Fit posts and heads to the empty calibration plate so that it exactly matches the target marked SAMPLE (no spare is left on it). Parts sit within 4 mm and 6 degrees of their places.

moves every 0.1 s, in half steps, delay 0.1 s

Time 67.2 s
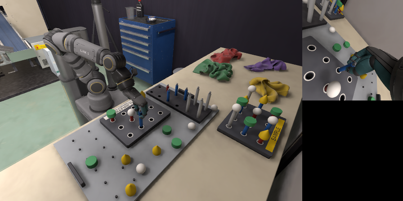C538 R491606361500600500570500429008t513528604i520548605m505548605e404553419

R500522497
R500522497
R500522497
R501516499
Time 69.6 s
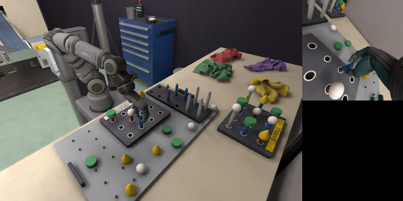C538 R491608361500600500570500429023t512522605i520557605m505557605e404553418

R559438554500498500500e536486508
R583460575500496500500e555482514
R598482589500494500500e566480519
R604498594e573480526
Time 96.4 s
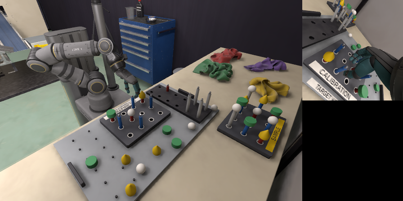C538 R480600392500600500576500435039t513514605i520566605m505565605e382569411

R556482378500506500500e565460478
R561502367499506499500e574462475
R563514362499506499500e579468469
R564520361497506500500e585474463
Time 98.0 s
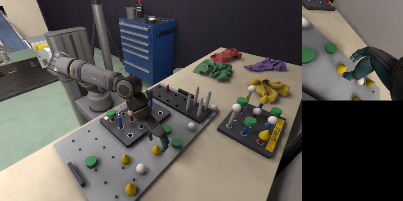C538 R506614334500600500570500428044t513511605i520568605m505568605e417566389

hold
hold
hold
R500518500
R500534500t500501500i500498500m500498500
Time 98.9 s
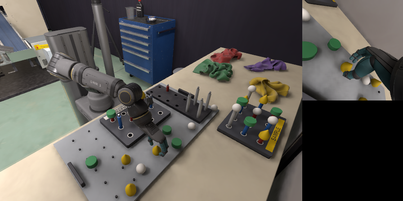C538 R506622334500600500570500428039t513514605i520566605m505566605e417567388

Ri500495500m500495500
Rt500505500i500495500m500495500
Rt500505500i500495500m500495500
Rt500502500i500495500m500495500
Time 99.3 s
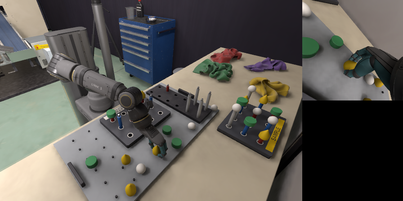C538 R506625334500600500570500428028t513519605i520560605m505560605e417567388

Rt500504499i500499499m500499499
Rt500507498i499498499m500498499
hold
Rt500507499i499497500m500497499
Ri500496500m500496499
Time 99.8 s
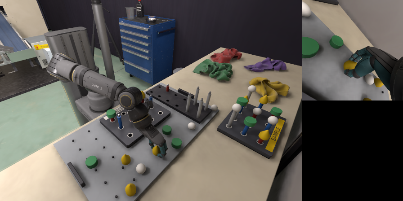C538 R506625334500600500570500428027t513520605i520559605m505559605e417567388

hold
hold
hold
R499484501
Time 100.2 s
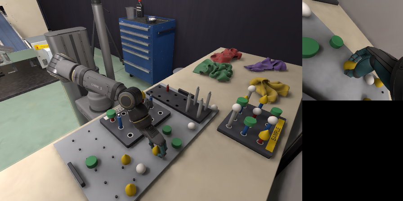C538 R506625334500600500570500428026t513520605i520559606m505559605e417567388

R496466507
R488440522
R478422536
R467410557e461466549
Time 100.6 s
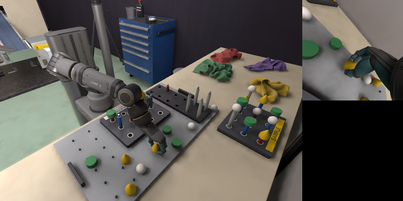C538 R505621335500600500570500428026t513520605i520559606m505559605e416566389

R458406570e450466558
R452410583e444470562
R446418589e439478561
R446432589e439488555
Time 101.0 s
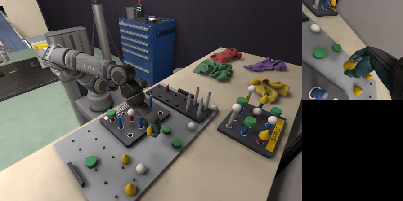C538 R500606345501600500570499428026t513520605i520559606m505558605e410561398

R450450582e443496545
R462478563e453502531
R475502542
R487512523
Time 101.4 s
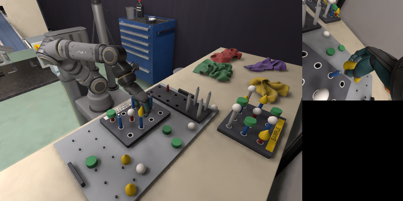C538 R492597358501600500570499428026t513520605i520559606m505558605e400559406

Rt502507498m500497499
hold
hold
hold
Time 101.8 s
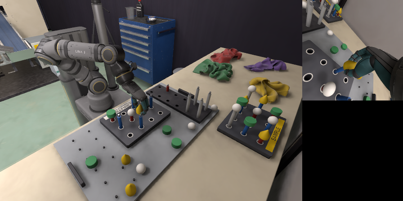C538 R491599361500600500570500428026t514520605i520559606m505558605e398560407

R500506497
R500512497
R500518497
R501520499
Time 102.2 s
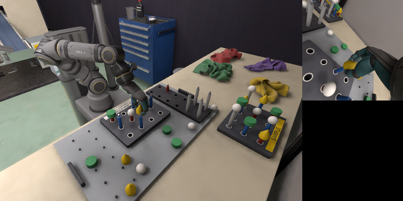C538 R491600361500600500570500428026t514520604i520559606m505558605e398560407

R501520499t500507499
R501520499
R500520500
R500518500
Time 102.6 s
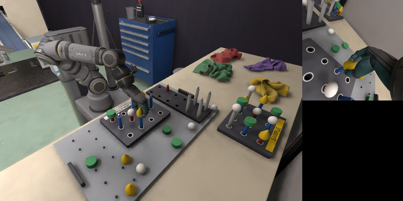C538 R491603361500600500570500428026t514520604i520559606m505558605e398560407

R500514500
hold
hold
hold
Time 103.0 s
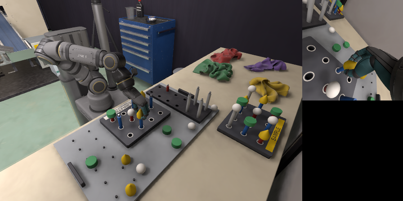C538 R491605361500600500570500428026t514520605i520559606m505558605e398559407

Rt500503500i500498500m500499500
Rt501500500i500500501m500500501
Rt500499500i500501500m500501500
Rt500499500i500502500m500502500
Rt500498499i500503499m500502499
Rt500497500i500503500m500503500
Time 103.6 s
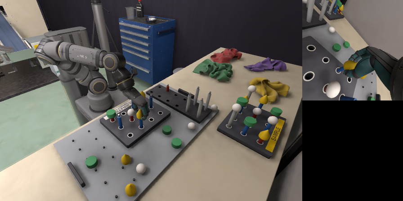C538 R491605361500600500570500428029t514518605i521560606m505560606e398559407

Rt500495500i500506500m500505500
Rt499496500i500504500
hold
hold
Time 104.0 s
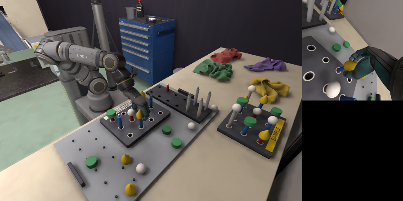C538 R491605361500600500570500428038t513514605i521566606m505565605e398559407

R501486499
R501466499e501502496
R498446490t500497500i499502500m500503500e504502493
R492440476e505502491
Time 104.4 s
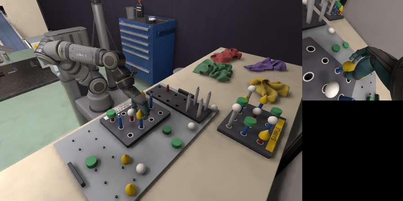C538 R491603361500600500570500428040t513513604i521566606m505566605e398559407

R483456450500504500500t500498500e506504487
R475490418499506501500e506510478
R468526393499508501500
R463554377500508500500
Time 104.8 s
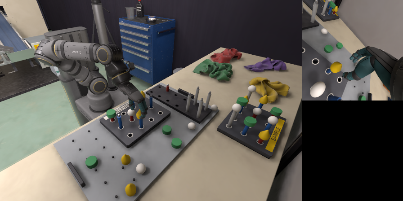C538 R488597353500600500569500427045t513511604i520568606m505568605e399560405

R461570376500508500500
R461576379500508500500e505530453
R466574394499508501500e503532455
R475564418
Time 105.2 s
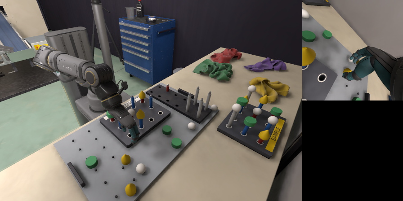C538 R482607334500600501565501424045t513511604i520568606m505568605e400564399

R483548447
R490528472499502499500
R497512489
hold
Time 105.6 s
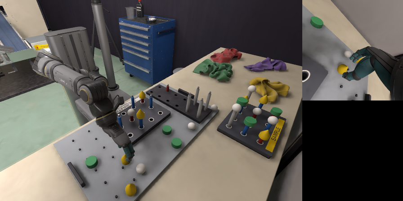C538 R479614326499600500564501423045t513511604i520568606m505568605e400568394

hold
hold
R501516499
R501534499t500502500i500498500m500498500
R501550499t500505500
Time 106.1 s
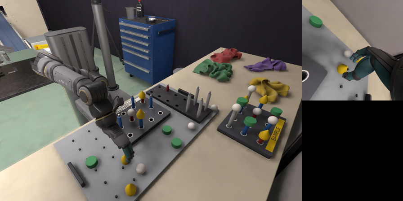C538 R479615325500600500564500423045t513511604i520568606m505568605e400568394

R500554500t500503500m500498500
R500542500t500505500i500495500m500495500
R500530500t500504500i500494500m500495500
Rt500504500i500494500m500495500
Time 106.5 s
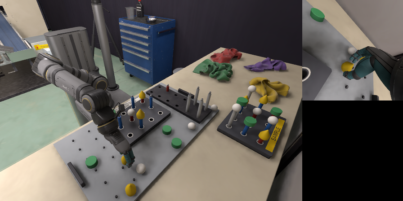C538 R479623325500600500564500423038t513515604i520565606m505565605e399569393

Rt500504500i500493500m500495500
Rt500504500i500493500m500495500
Rt500499500i500498499m500495500
Rm500494500
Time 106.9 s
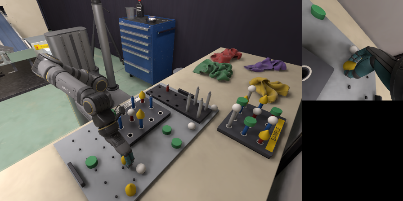C538 R479624325500600500564500423028t513518605i520558606m505559606e399569393

R500502500t500505499i500495499m500499499
Rt500508499
Rt500507499
hold
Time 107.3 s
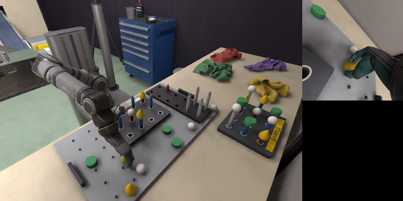C538 R479625325500600500564500423027t513517605i520556606m505557605e399569393

Rm500499500
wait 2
R500484503
R498464509
R493436529t501506499i499495499
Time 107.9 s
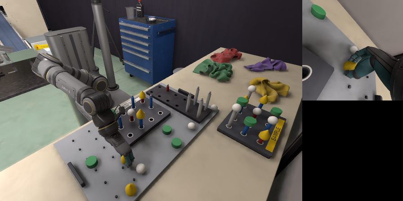C538 R479624325500600500564500423027t512518604i521557606m505558605e399569393

R486418552e478476545
R480408576m500498499e466472561
R473408595t502506499e458476570
R471414606e453484573
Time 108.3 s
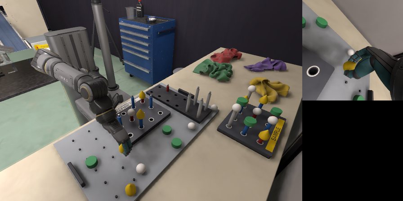C538 R477613332500600500564500423027t512518604i520557606m505558605e397565399

R469422615e450494570
R470434613e449504565
R470450608e452510556
R476476583e460512542
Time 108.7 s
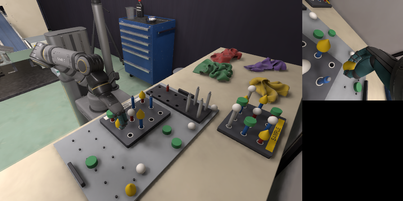C538 R473601349500600499564499423027t514518604i520557606m505557605e389564411

R483500557e470512527
R492512530e482508514
R498510514501500501500e493504505
hold
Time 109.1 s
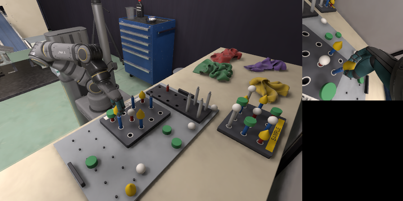C538 R470598360500600500564500423027t514518604i520557606m505557605e384565416

hold
hold
hold
R503506497
R503510494
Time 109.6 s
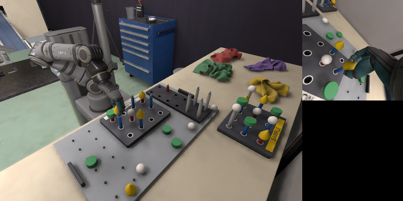C538 R470599361500600500563500423027t514518604i520557606m505557605e383566416

R501516496
R501520496
R501520499
R501520499t500506499i499494498m500499500
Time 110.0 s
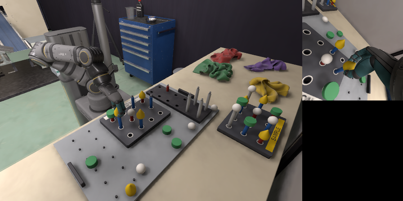C538 R470601360500600500563500423027t514518604i520557606m505557605e383566416

R501520499
R500518500
R500514500
hold
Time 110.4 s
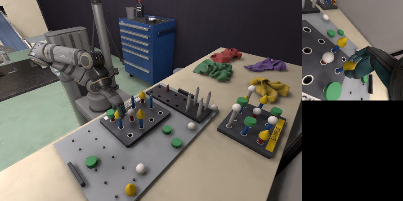C538 R470604360500600500564500423027t513518604i520556605m505557605e383566417

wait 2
R501502499t500503500i500498500
Rt501500500i500500501m500501500
Rt500499500i500501500
Rt500498500i500501499m500502500
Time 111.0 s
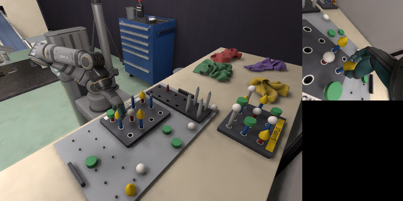C538 R470605360500600500564500423028t513517605i521557606m505557605e383566417

Rt500498500i500502499m500503500
Rt500497500i500503500m500503500
Rt500496500i500508500m500506500
Rt500498500
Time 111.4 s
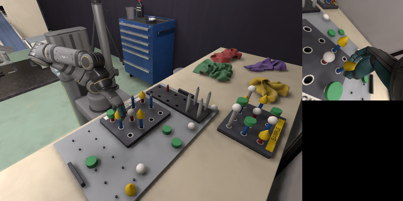C538 R470605360500600500564500423033t513515605i521559605m505560605e383566417

hold
hold
R501488499m500501500
R501466499
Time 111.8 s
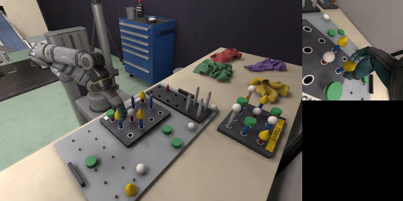C538 R470605360500600500564500423040t513513605i521566605m505565605e383566417

R510440498t500496500i499505500m500505500e512494489
R525422499500496500500t500495500m500506500e527486482
R558426499500492500500e549474469
R595446497500484500500m500502500
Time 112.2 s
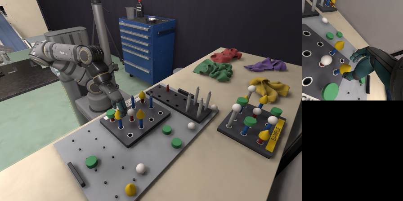C538 R471598360500600500564500423047t513510605i520569605m505569605e385565416

R627474497500480500500
R646496497500476500500
R651512497500476500500e618466462
R651524497499476499500e621478461
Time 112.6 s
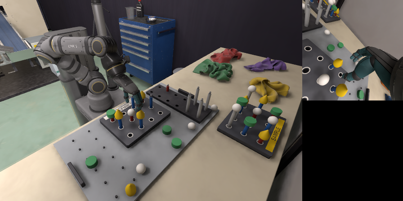C538 R488592360499600501571501429051t513508605i520571605m505571605e398558410

R643540497499478499500e611492461
R627560497499480499500e597504458
R596584498499486499500
R559608497
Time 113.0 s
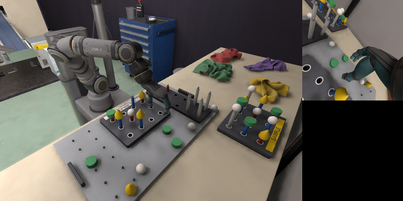C538 R510597359499600501579502438051t513508605i520571605m505571605e416556403

R525614499500496497500
R507602498
R500574500
hold
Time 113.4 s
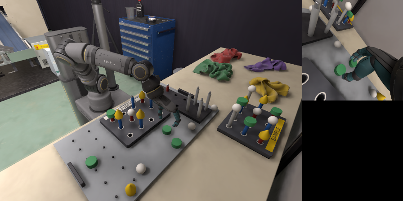C538 R518613358499600500581501441051t513508605i520571605m505571605e422557399

hold
R499506499
hold
hold
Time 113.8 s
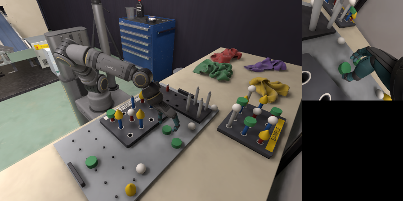C538 R518618358500600500581500442051t513508605i520571605m505571605e422558398

hold
R500510500
R499520499t500502500i500498500m500498500
R499530499t500504500
R499532499t500502500i500498500m500498500
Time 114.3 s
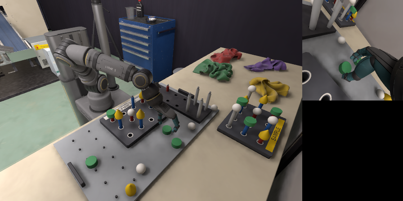C538 R518619358500600500581500442050t513508605i520570605m505571605e422558398

R500526500t500505500i500495500m500495500
R500516500m500495500
Rt500504500i500495500m500495500
Rt500504500i500495500m500495500
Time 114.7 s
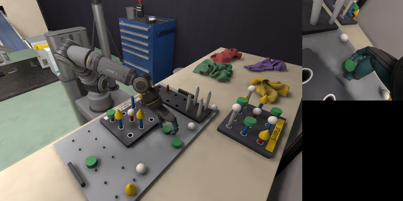C538 R517624358500600500581500442041t513513605i520566605m505566605e423558398

R501502499t500504500i500496500m500495500
Rt500504500i500496500m500495500
Rt500501500i501500500m500499500
Rt500506499i500499500m500499499
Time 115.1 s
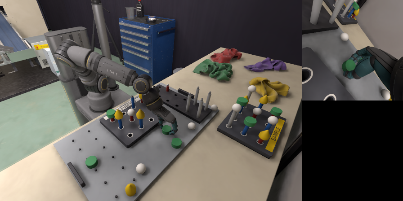C538 R517624358500600500581500442034t513515605i520562605m505561605e423558398

hold
Rt500507499i500497500m500497499
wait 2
R500482500
R497462503i499497499
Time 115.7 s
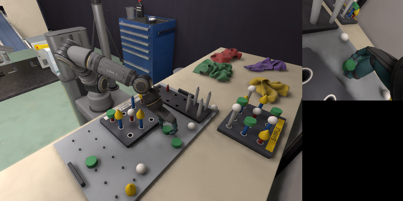C538 R518624358500600500581500442033t513516605i520561606m505561605e423558398

R488434519
R478414539
R466408567e450476552
R456410587e438480554
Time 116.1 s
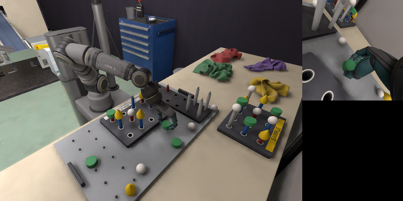C538 R516616361500600500581500442033t512516605i520561605m505561605e421556401

R448422604e427492545
R443430610e422502535
R442442612e425510524
R444452606e433516515
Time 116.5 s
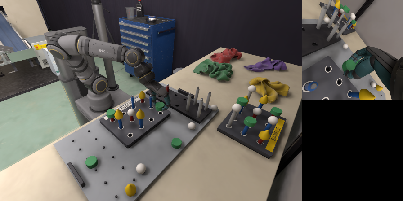C538 R510603376500600500581500442033t512516605i520561605m505561605e411554409

R455474589e447514508
R466496564e463512505
R481506536e480508501
hold
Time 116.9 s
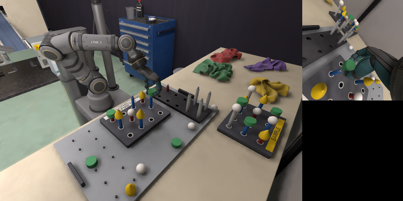C538 R502598391500600500581500442033t512516605i520561605m505561605e401556411

hold
hold
hold
R501506499
R503510497
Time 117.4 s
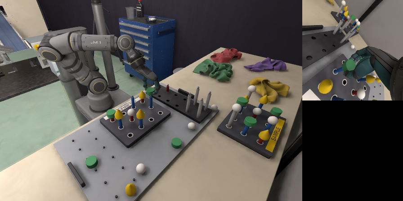C538 R501599393500600500581500442033t512516605i520561605m505561605e400557411

R503516497
R501518499
R501520499
R500520500
